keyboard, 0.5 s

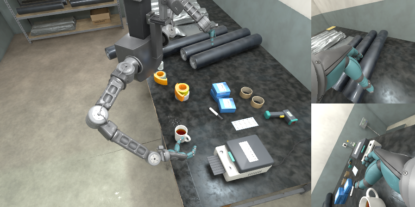R 130 980 555, 58 6 81, 77 29 -57, 67, tips 15 5 125, 21 88 125, 4 88 125, -13 88 122. L 415 866 1413, 31 94 -13, -32 -2 -95, 96, tips 15 12 123, 21 -106 124, 4 -106 125, -13 -107 122. Base. Camera 1914, -4 75 66, 100 5 0

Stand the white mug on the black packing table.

R> r1 s1
